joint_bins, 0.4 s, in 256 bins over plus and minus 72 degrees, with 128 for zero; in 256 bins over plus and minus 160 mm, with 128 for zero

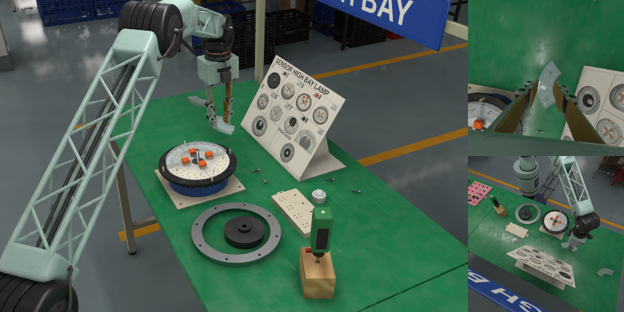R joints 42 58 54 0 67 -48, 792 -698 96, 1 -1 -100, 9 -100 1, 42. Torso joints 34. Camera -592 -102 913, 76 -36 -54, -43 -90 -1

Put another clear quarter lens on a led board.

128 110 162 129 112 108 53 128
